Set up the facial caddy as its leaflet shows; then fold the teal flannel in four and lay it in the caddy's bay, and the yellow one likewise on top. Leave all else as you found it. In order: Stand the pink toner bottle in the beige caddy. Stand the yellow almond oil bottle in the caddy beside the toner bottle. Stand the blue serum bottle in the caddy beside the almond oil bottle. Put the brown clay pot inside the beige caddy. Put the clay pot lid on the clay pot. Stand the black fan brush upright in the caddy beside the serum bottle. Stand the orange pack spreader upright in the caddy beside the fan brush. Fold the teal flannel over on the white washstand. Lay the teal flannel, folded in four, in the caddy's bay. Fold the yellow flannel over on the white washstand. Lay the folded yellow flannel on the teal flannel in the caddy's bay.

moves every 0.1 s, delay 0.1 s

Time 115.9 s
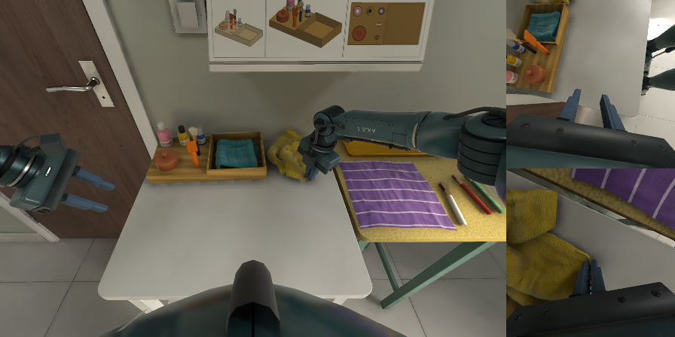C546 R545632373496600506559508420004e585548311 L427595325547585523501526403036e369539245 E500546

R501495499
R501490500
R500491501
R500496500
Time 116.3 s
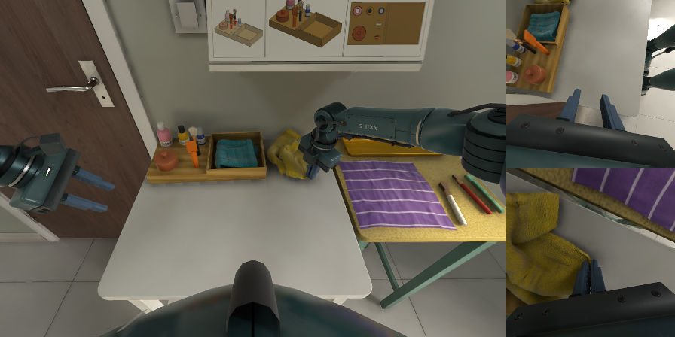C546 R546630373496600506559507420004e586547311 L427595325547585523501525403036e369539245 E500546

hold
hold
R499496497
R499490491
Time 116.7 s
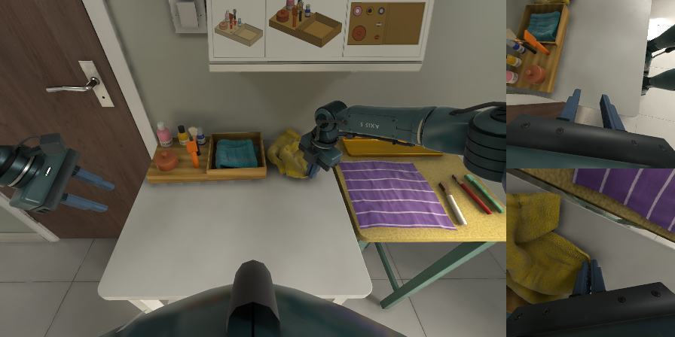C546 R546629373496600506559507420004e586546311 L427595325547585523501525403036e369539245 E500546

R500482483500502500500
R499477475499505500500
R498474466499511501500
R497473459499516501500e526474486
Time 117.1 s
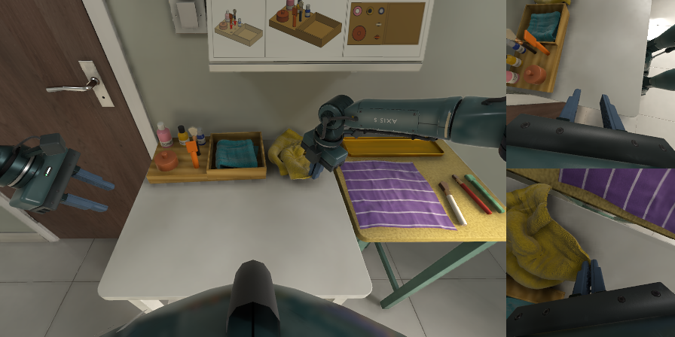C546 R545621364496600506555507416004e593540308 L427595325547585523501526403036e369539245 E500546

R496475456498518501500
R494478456498519501500
R492479459498519500500
R489476463498518500500
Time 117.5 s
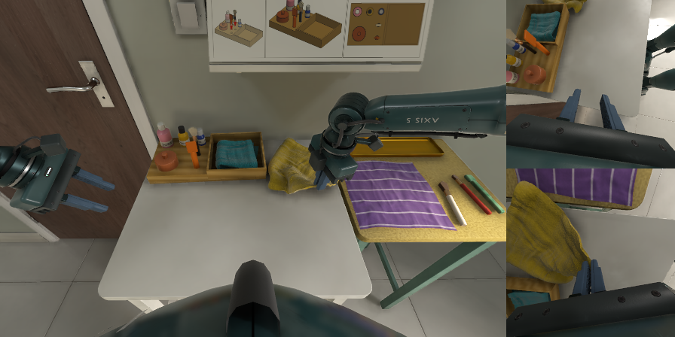C546 R543610345496600505530506405004e603531302 L427595325547585523501525403036e369539245 E500546

R485472469498518501500
R481470474498519501500e496481499
R477467479499519500500e490478502
R474463484499518500500e486478504
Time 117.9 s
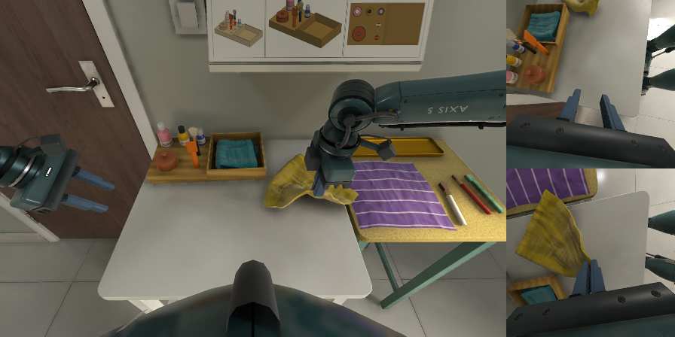C546 R536598331497600504502504400004e605524300 L427595325547585523501525403036e368539245 E500546

R471461488498518501500e481478506
R469460491499518501500
R468461494499518500500
R466463496499518500500
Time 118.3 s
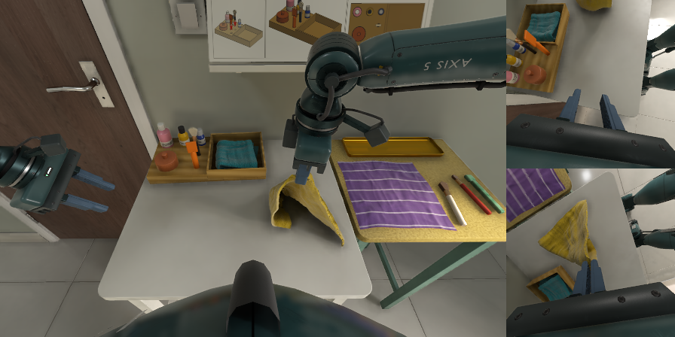C546 R523580326498600504475503403004e597514302 L427595325547585523501525403036e369539245 E500546

R466466497499519501500
R466470498499519501500
R465473499499518501500
R464476501499518500500e464482501
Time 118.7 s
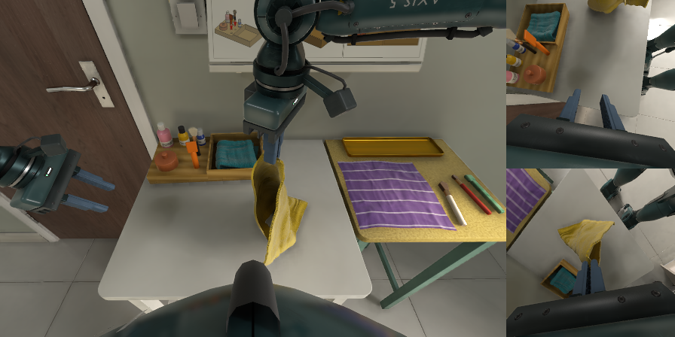C546 R508566325498600502449501414004e584505305 L427595325547585523501525403036e368539245 E500546

R464479502499518500500
R465482502500518500500
R467484503500519500500
R470486503500519501500
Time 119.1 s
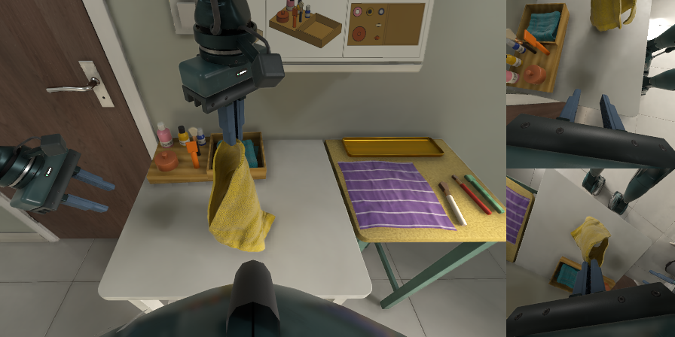C546 R492557325499600502428500431004e568498305 L427595325547585523501525403036e369539245 E500546

R474488502500518501500
R478489501499518500500
R483491501499518500500
R487494501500518500500
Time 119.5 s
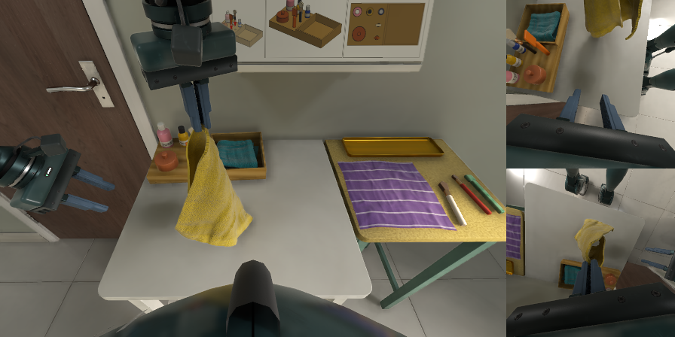C546 R481551326499600501411500454004e555496303 L427595325547585523501526403036e369539245 E500546

R491496501500518500500
R495499501500519500500
R498503500499519500500
R501508500499517500500
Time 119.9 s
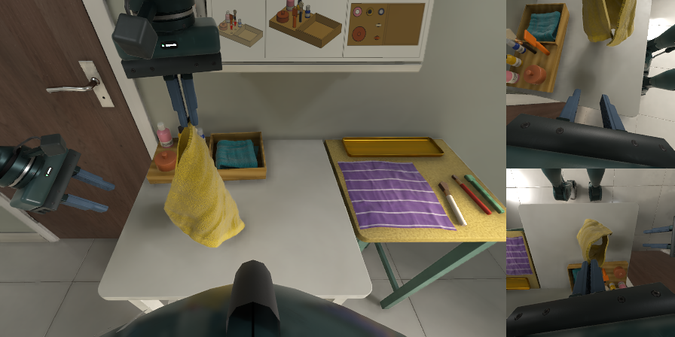C546 R478550326500600501402500481004e550494302 L427595325547585523501526403036e369539245 E500546

R506518500500514500500
R513529500500510500500
R521537500e518505505
R527541500e523507506
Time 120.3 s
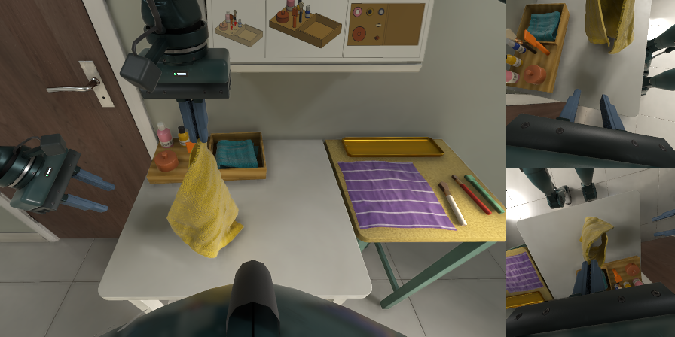C546 R482560326500600500400500499004e552495303 L427595325547585523501526403036e369539245 E500546

R531542500
R532542500
R533541500
R534540499
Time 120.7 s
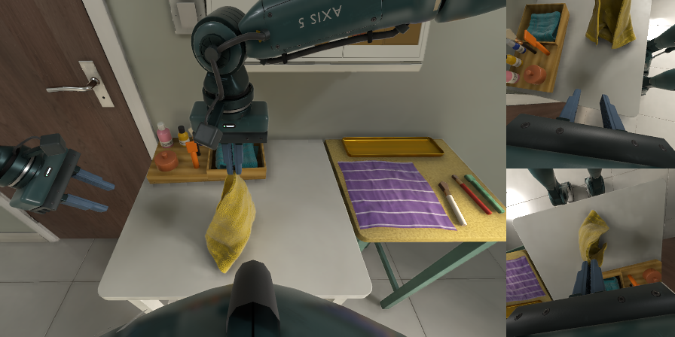C546 R495579326499600500400499499004e563499306 L427595325547585523501526403036e368539245 E500546

R534539499
R535538500
R536537500
R537537500
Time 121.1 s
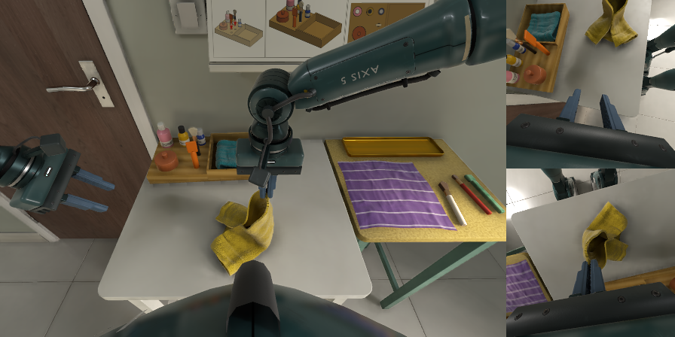C546 R511596326500600500400500499004e574506308 L427595325547585523501526403036e369539245 E500546

R538536500
R539535500e531524498
R539534500e539536496
R539533500e541542492
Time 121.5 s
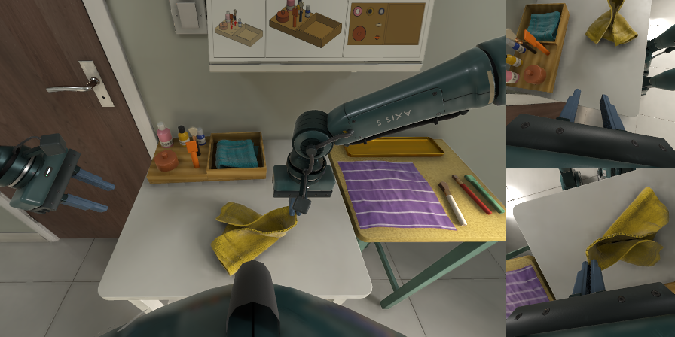C546 R528612326500600500400500499004e587514307 L427595325547585523501525403036e369539245 E500546

R535529500e532533490
R529524500e525526489
R522517500e517518491
R515511500e510509494
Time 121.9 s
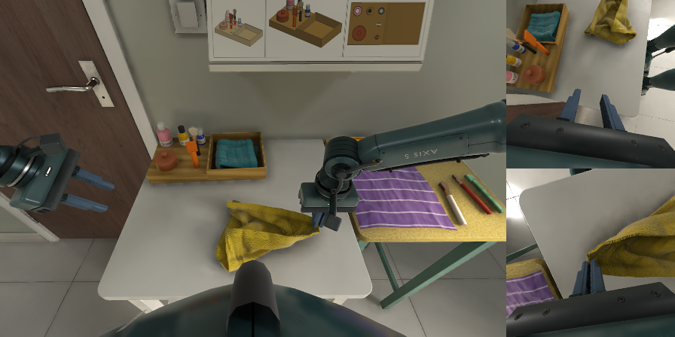C546 R542624326500600500400500499004e602529303 L427595325547585523501525403036e369539245 E500546

R507505500
hold
hold
hold
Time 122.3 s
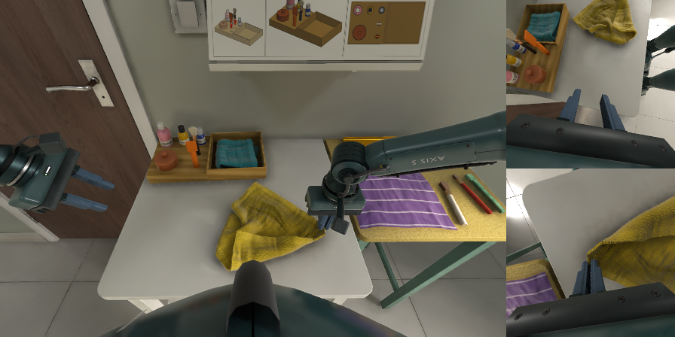C546 R545626326500600500400500499004e605531302 L427594325547585523501526403036e369539245 E500546

hold
hold
hold
hold
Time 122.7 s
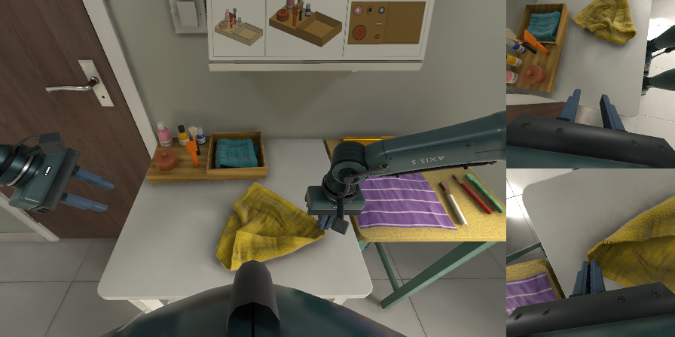C546 R545626326500600500400500499004e605531302 L427594325547585523501526403036e369539245 E500546

hold
R503500497 L500495500499500502497
R506500493 L502491500498499503500
R512500487e515505489 L509490503497498504500
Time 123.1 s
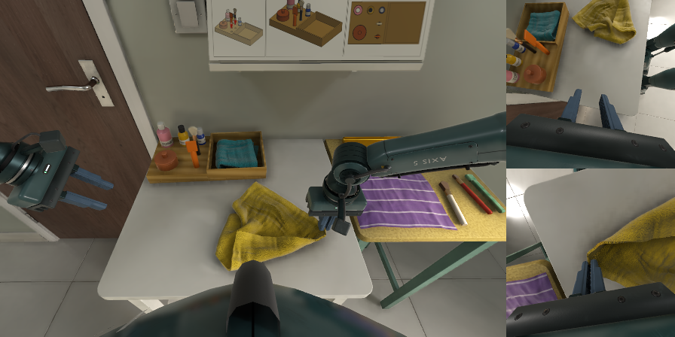C546 R546626325500600500400500499004e605531301 L427593325546586522500525403033e369539245 E500546

R516500482e522509483 L519492507495498505500
R518501480e521507482 L533501511495499506500
R517501481e520508481 L544511515495498506500
R514500485e516507484 L548515516495498506500e521514555
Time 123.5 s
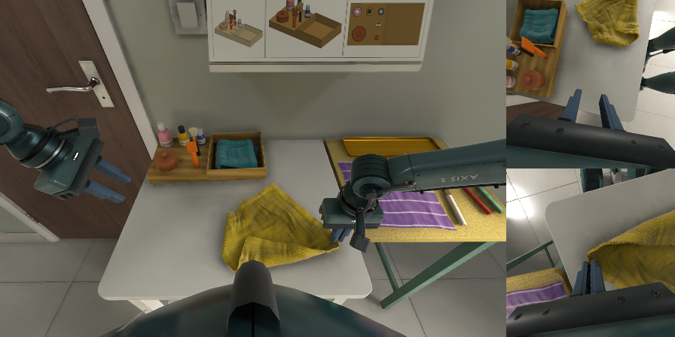C546 R553626318499600500400499499004e613534295 L438592328538591517501518402033e371542256 E500546

R509500490e510506488 L548515517495498506500e527512555
R504500496e505503495 L548515517496498506500e532509553
L548516516496498506500
L548514517496498505500
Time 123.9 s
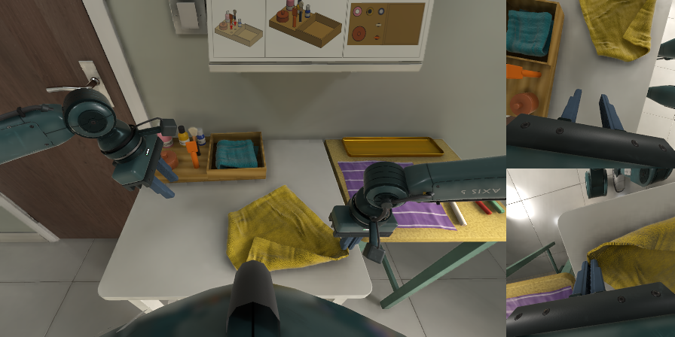C546 R556626314500600500400500499004e618536289 L460599336529595511503511401033e382548281 E500546

R500500500 L549514517496498505500
R500500500500501500500 L549515516496498506500
L548514516496498506500
L548514517496498506500e557502530
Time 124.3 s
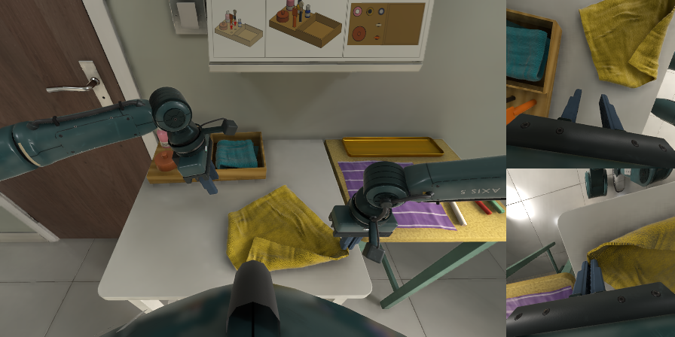C546 R556626314500600500400500499004e618536290 L481606344520598505506504400033e403552300 E500546

L549514517496498506500e560500525
L549514516496498505500
L547514516497498505500
L539515513497499506500
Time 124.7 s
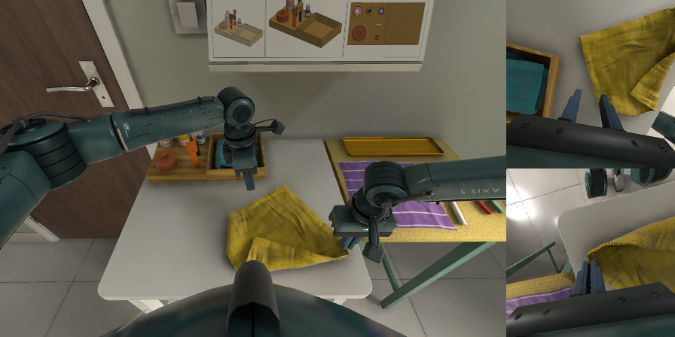C546 R556626314500600500400500499004e618536290 L503612351511599499509498400033e429553312 E500546

L530516510496499506500
L516514505497498505500
L505511501498498504500
L500507501499499502500
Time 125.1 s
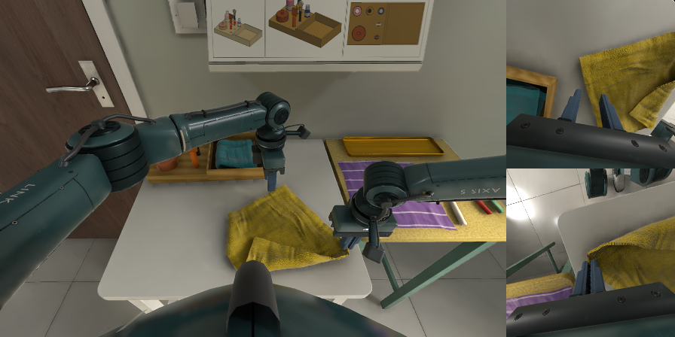C546 R556626314500600500400500499004e618536290 L513618355502600494512493401033e452555313 E500546

hold
hold
hold
hold
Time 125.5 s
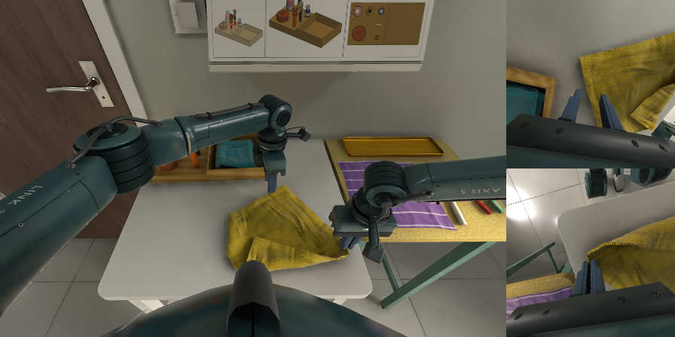C546 R556626314500600500400500499004e618536290 L514619355501600493513493401033e454555312 E500546

hold
hold
L502501501500501498500
L505502502500502496500
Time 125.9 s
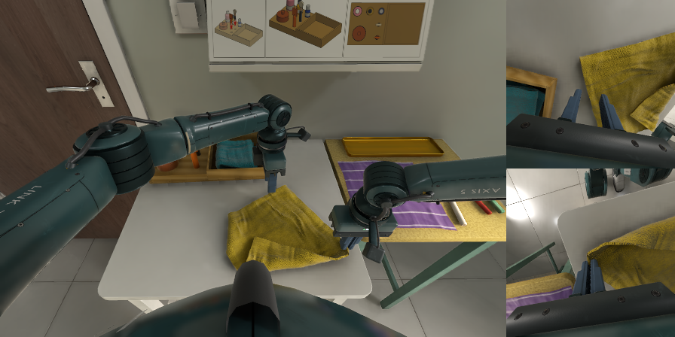C546 R556626314500600500400500499004e618536290 L514619355502600493512493401033e454555312 E500546

L509505504500504493500
L513507506500506489500
L515508507500507487500
L516508508500508486500
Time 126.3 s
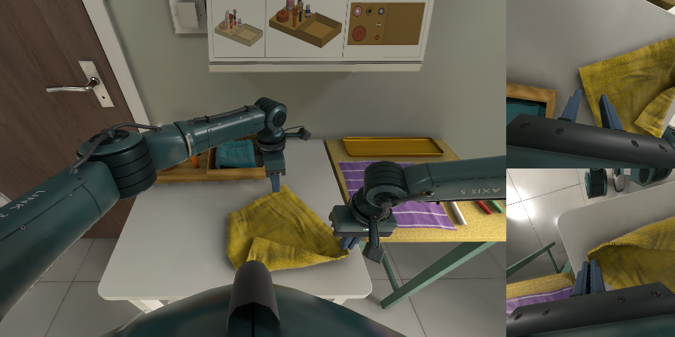C546 R556626314500600500400500499004e618536290 L518622357514599492504492400033e455558312 E500546

L517509508500508485500
L517509508501507486500
L512513506501506490500
L507516503500504494500
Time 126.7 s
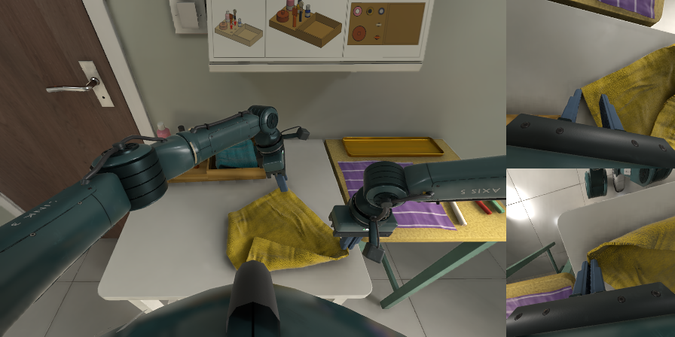C546 R556626314500600500400500499004e618536290 L525626360533594490491492401033e458562310 E500546

L503515501
L501511500
L500506500
hold
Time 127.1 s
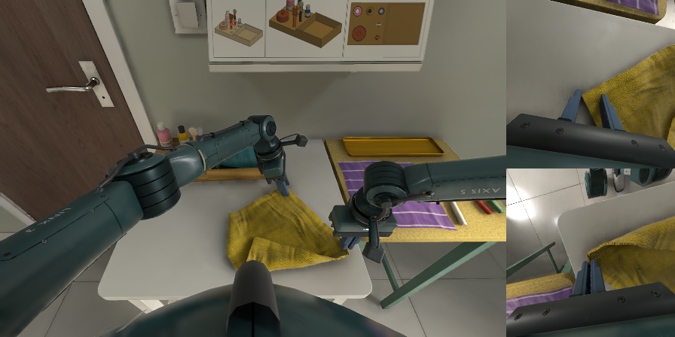C546 R556626314500600500400500499004e618536290 L527632361536593489488492401033e463565308 E500546

hold
L500501500500500500490
L500501500500500500490
L500501500500500500490
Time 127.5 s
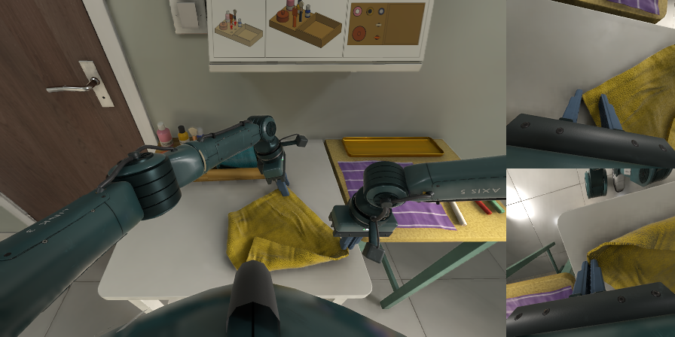C546 R556626314500600500400500499004e618536290 L527632361536592489488493401027e463565308 E500546

L500501501500500500490
L499501501500500500490
L499502501500500500493
L499502501500499500494
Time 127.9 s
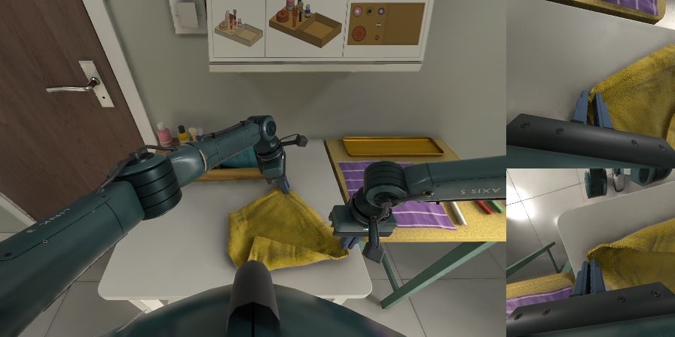C546 R556626314500600500400500499004e618536290 L527632361537592488488492401007e463565308 E500546

hold
hold
hold
hold
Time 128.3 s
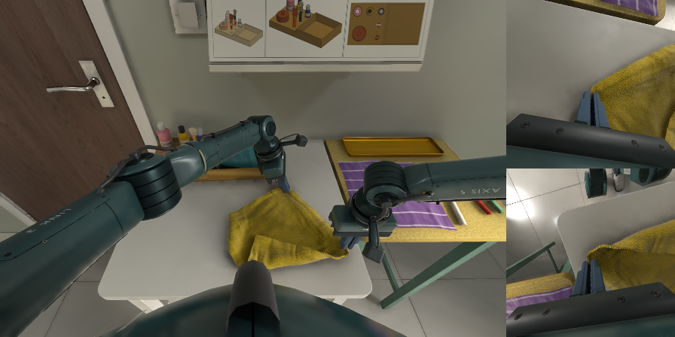C546 R556626314500600500400500499004e618536290 L527632361537592488488492401004e463565308 E500546

hold
hold
hold
hold
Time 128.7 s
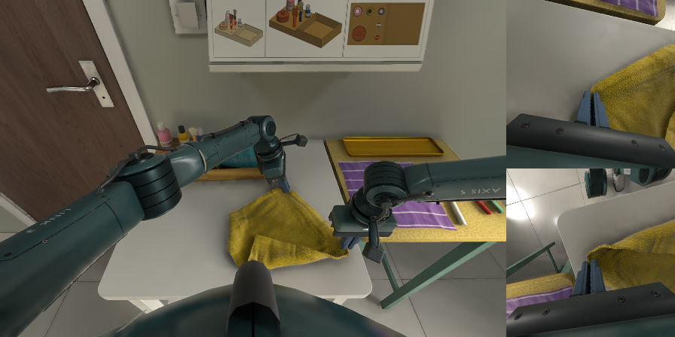C546 R556626314500600500400500499004e618536290 L527632361537592488488492401004e463565308 E500546

hold
hold
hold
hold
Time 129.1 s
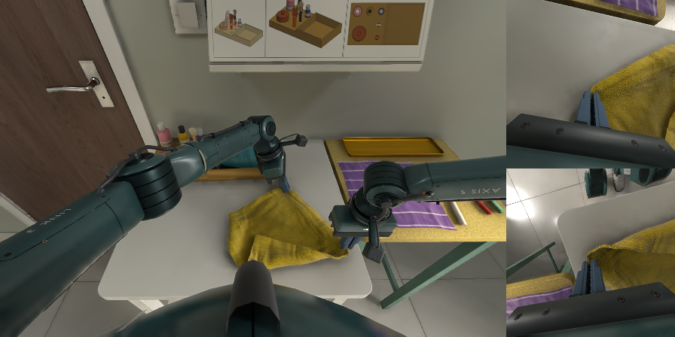C546 R556626314500600500400500499004e618536290 L527632361537592488488492401004e463565308 E500546

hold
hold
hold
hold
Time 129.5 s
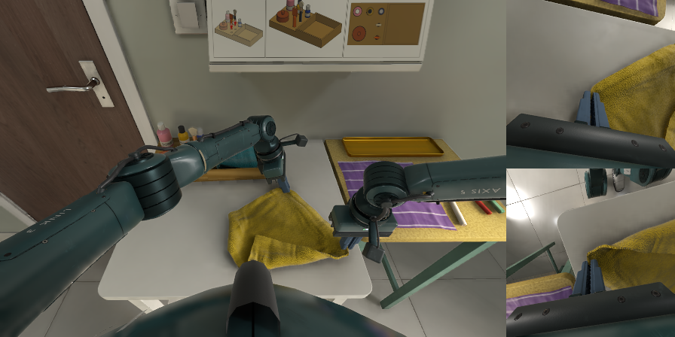C546 R556626314500600500400500499004e618536290 L527632361537592488488492401004e463565308 E500546

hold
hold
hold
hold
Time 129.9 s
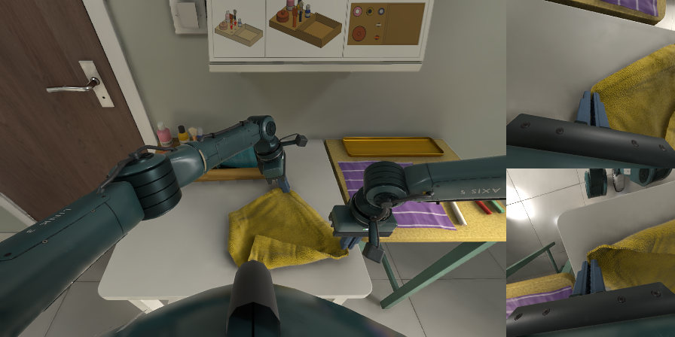C546 R556626314500600500400500499004e618536290 L527632361537592488488492401004e463565308 E500546

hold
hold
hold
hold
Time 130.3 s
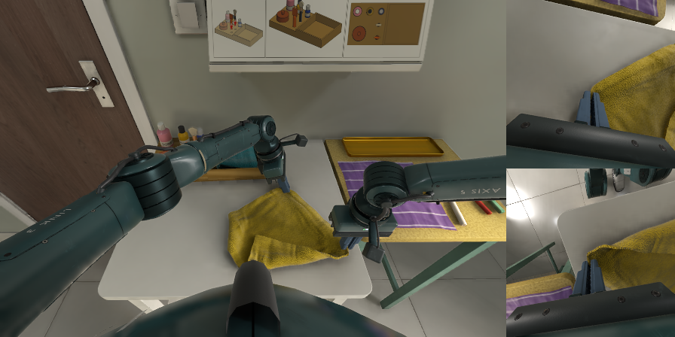C546 R556626314500600500400500499004e618536290 L527632361537592488488492401004e463565308 E500546

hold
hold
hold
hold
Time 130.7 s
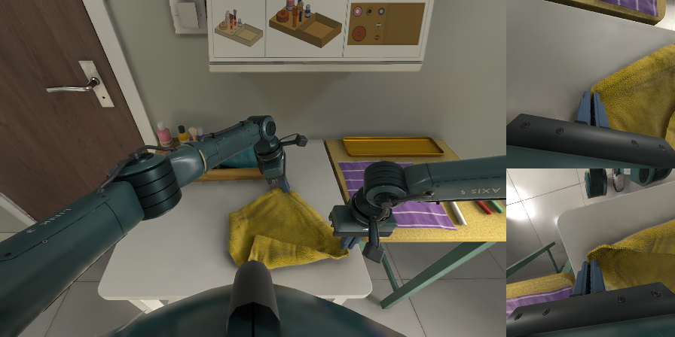C546 R556626314500600500400500499004e618536290 L527632361537592488488492401004e463565308 E500546

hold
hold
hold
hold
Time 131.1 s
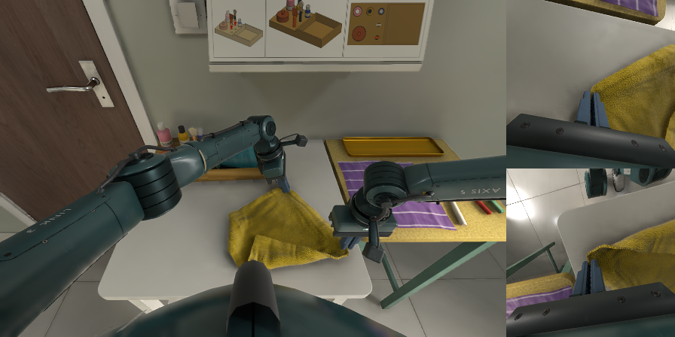C546 R556626314500600500400500499004e618536290 L527632361537592488488492401004e463565308 E500546

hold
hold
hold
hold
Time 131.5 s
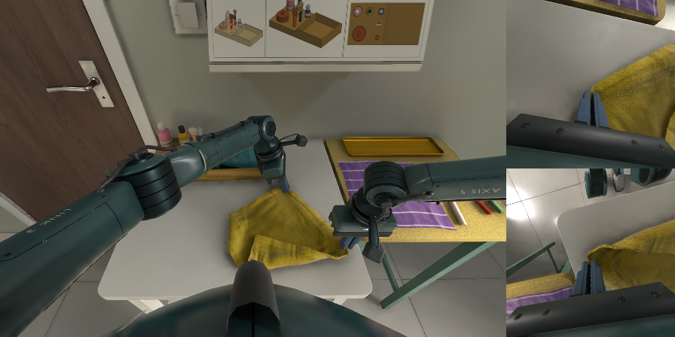C546 R556626314500600500400500499004e618536290 L527632361537592488488492401004e463565308 E500546

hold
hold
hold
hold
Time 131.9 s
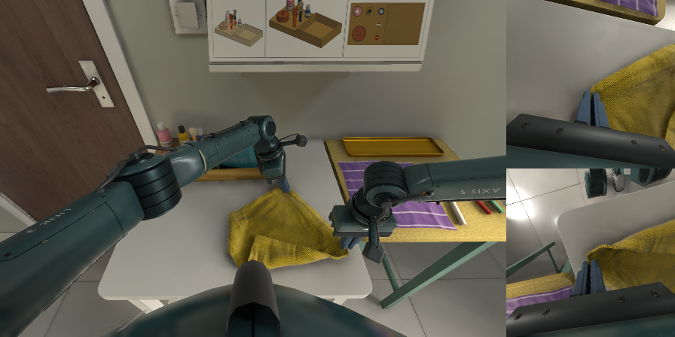C546 R556626314500600500400500499004e618536290 L527632361537592488488492401004e463565308 E500546

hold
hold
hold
L499501500
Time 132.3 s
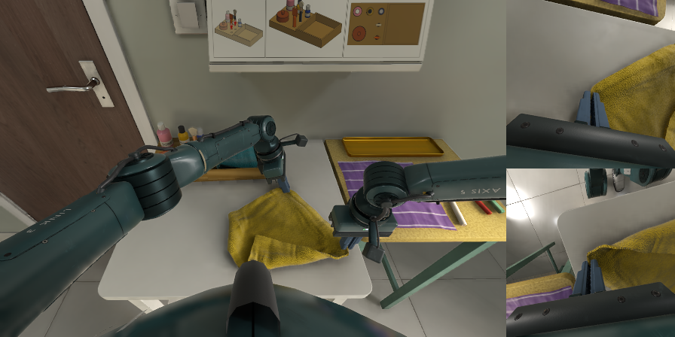C546 R556626314500600500400500499004e618536290 L527632361537592488488492401004e463565308 E500546

L499495501
L499490501
L499491500
hold
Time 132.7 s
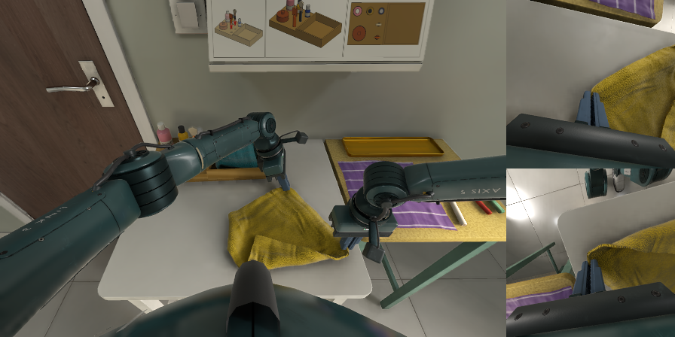C546 R556626314500600500400500499004e618536289 L527629361537592489488492401003e461564309 E500546

hold
hold
hold
hold
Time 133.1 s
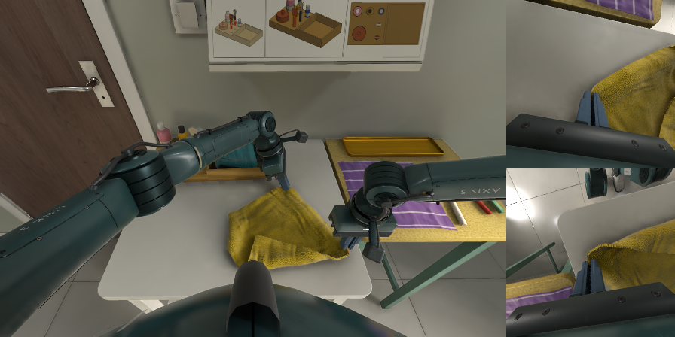C546 R556626314500600500400500499004e618536290 L526629361537592489489492401003e461564309 E500546

hold
R499499500501498500500 L498494501501500500500
R497497501501494501500 L495489501502500500500e485494505
R496490503502490502500 L490485500503499501500
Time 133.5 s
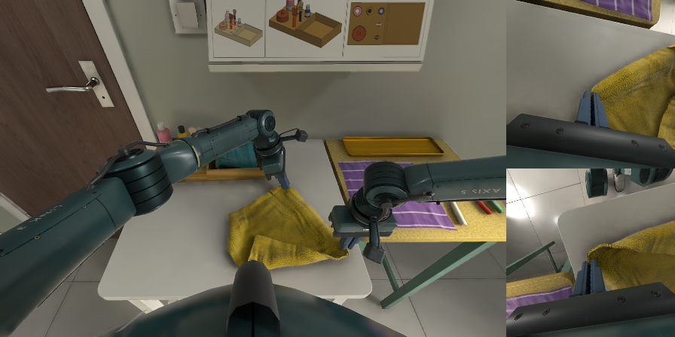C546 R556626314499600501400499497004e618536289 L526627361537592490488494401003e459564309 E500546

R496484506504486502500 L486483499504499501500
R497482507505484502500 L482482497505499501500
R499483509505483502500 L480482495505499500500
R501484511505482502500 L480483495505499500500
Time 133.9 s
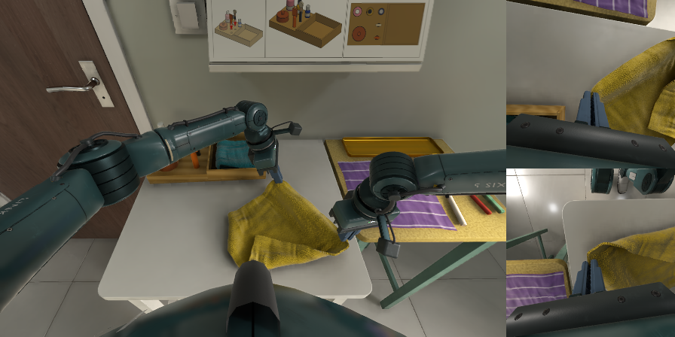C546 R554619317495600506403497475004e620534288 L519619360536593497490500400003e446561311 E500546

R502484512505482502500 L481484494505499501500
R502484513505483502500 L481485492505499501500
R502485514506483501500 L481485491505498500500
R501486516506483501500 L482485491505498500500
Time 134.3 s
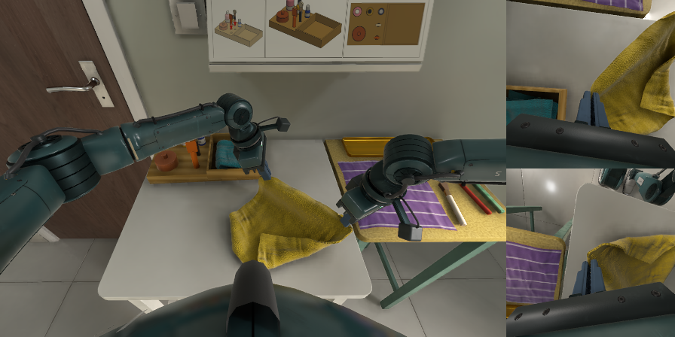C546 R555612323489599512413497450004e623531284 L511612357535594505492508401003e432559311 E500546

R501486517506483500500 L482485491505499501500
R501485517507483500500e501492497 L483486490505499501500e476490495
R499485517507483500500 L484486490505499501500
R498486518507483500500 L486486490505499501500
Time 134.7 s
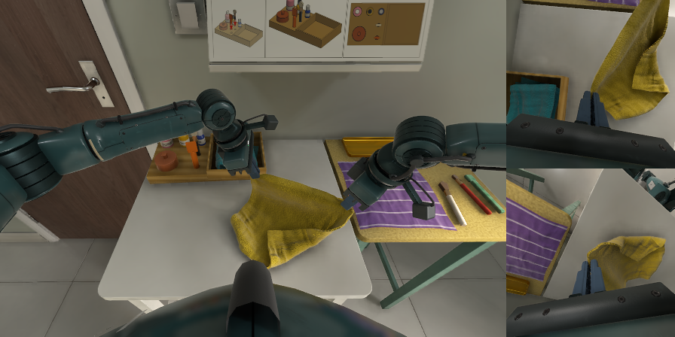C546 R555606330484597519429503429004e624529282 L503606352534593514494517402003e420556308 E500546

R497486518507483499500 L487486490505499501500
R496486518508483499500 L488486491505498500500
R495485517508483499500 L488486491504498500500
R494485516508483499500 L489485493505499501500
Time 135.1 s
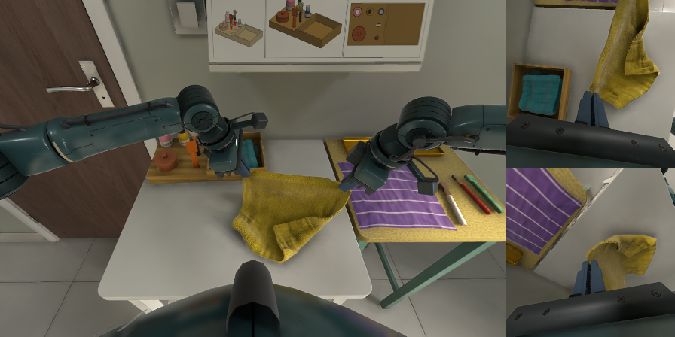C546 R553599338479595525450512414004e624527282 L497599348533592522497524403003e412553305 E500546

R493485516508484498500 L490485495505499501500
R492485514509484498500 L490485497505499500500
R492484512509484498500 L490485499505499500500
R491483511509484498500 L490484502505498501500
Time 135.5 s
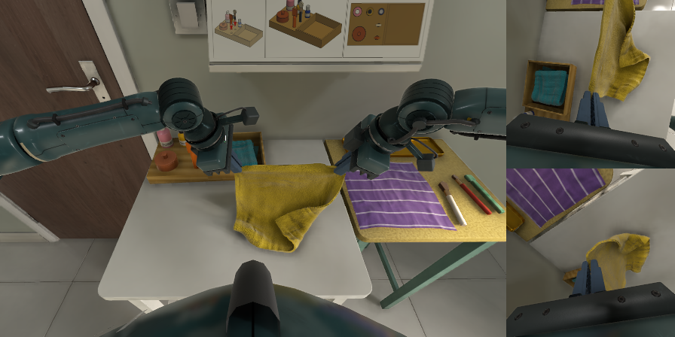C546 R550593345474591531473525407004e623526283 L493593346533590530498532405003e406550303 E500546

R490482509509484497500e497492502 L489482505505498501500
R490481508509485497500 L488481507505499500500
R488478509508487497500 L487478510504499500500
R483471514505492498500 L483471514
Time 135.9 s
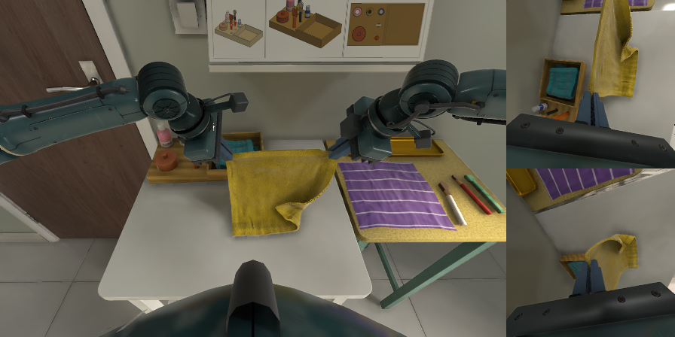C546 R545584349470588537496538407004e622524284 L488584348531587537500539408003e402547301 E500546

R479464518 L478464518501500501500
R479464518 L478464519e494481497
R482470516e482484513 L482469517e495484497
R488479512 L488479512e497491499
